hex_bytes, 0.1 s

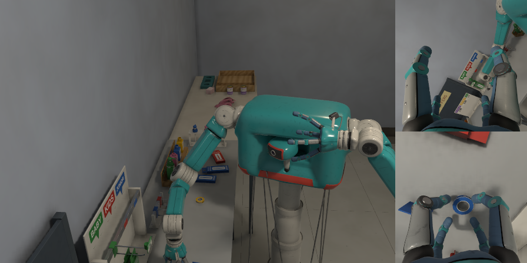R -137 1106 1094, 0 100 -1, -83 0 55, 54, tips 0 -33 123, 34 0 123, 0 34 123, -34 0 123. L 279 537 1057, -92 7 39, 40 22 89, 126, tips 0 73 123, 73 0 123, 0 -73 123, -73 0 123. Base. Camera 1956, -2 43 90, 100 5 0

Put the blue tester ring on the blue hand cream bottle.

809813812800800800934800800800800800800800800800800800800800800800800800800000800800800800800800800800800800800800800800800
